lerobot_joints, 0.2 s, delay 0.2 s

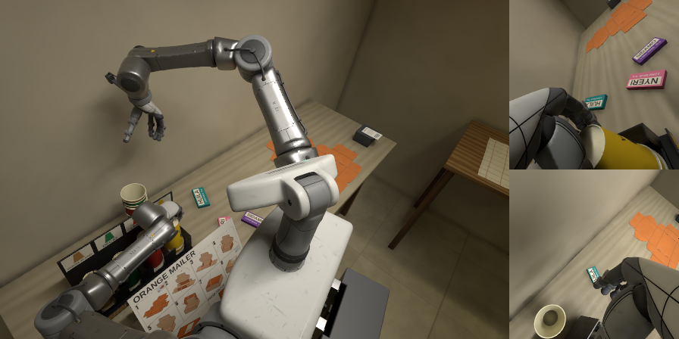R joints 120 57 -122 78 -62 80 -55, 669 -235 502, 9 42 -90, -5 -90 -43, 104, tips 9 -10 133, 25 112 135, 6 112 136, -11 113 132. L joints 60 16 -80 97 45 -46 10, 532 -195 165, 15 -4 -99, -7 100 -5, 55, tips 13 -14 134, 26 -84 136, 8 -85 135, -11 -45 62. Torso joints 883. Base. Camera 17 325 1164, 28 -67 -69, -87 -48 12
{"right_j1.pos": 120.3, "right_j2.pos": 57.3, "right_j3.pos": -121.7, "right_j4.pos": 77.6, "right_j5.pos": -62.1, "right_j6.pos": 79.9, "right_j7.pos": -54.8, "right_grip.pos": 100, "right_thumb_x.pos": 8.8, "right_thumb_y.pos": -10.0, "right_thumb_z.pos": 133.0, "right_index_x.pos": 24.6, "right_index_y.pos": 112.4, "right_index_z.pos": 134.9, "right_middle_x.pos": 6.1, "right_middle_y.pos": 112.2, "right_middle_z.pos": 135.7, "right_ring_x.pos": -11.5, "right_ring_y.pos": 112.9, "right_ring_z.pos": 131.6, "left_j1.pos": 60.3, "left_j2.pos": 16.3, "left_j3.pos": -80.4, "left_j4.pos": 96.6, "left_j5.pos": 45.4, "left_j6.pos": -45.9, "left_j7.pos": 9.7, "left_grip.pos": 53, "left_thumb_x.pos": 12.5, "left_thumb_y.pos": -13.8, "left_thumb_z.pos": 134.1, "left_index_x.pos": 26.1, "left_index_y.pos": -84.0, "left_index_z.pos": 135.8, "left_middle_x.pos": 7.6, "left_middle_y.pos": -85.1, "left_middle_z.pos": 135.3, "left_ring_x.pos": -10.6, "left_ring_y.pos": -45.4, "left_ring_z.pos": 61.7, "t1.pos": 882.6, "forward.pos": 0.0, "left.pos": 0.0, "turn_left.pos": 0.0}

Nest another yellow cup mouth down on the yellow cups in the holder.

{"right_j1.pos": 120.3, "right_j2.pos": 57.3, "right_j3.pos": -121.7, "right_j4.pos": 77.7, "right_j5.pos": -62.2, "right_j6.pos": 79.8, "right_j7.pos": -54.7, "right_grip.pos": 100, "right_thumb_x.pos": 8.7, "right_thumb_y.pos": -10.0, "right_thumb_z.pos": 132.9, "right_index_x.pos": 25.1, "right_index_y.pos": 112.0, "right_index_z.pos": 135.2, "right_middle_x.pos": 6.0, "right_middle_y.pos": 112.2, "right_middle_z.pos": 135.7, "right_ring_x.pos": -11.5, "right_ring_y.pos": 113.0, "right_ring_z.pos": 131.6, "left_j1.pos": 59.5, "left_j2.pos": 15.8, "left_j3.pos": -81.0, "left_j4.pos": 95.2, "left_j5.pos": 44.7, "left_j6.pos": -44.8, "left_j7.pos": 9.2, "left_grip.pos": 39, "left_thumb_x.pos": 10.6, "left_thumb_y.pos": -24.5, "left_thumb_z.pos": 133.0, "left_index_x.pos": 24.7, "left_index_y.pos": -78.8, "left_index_z.pos": 134.9, "left_middle_x.pos": 6.6, "left_middle_y.pos": -80.6, "left_middle_z.pos": 134.4, "left_ring_x.pos": -10.5, "left_ring_y.pos": -44.6, "left_ring_z.pos": 62.3, "t1.pos": 883.0, "forward.pos": 0.1, "left.pos": 0.1, "turn_left.pos": 0.0}
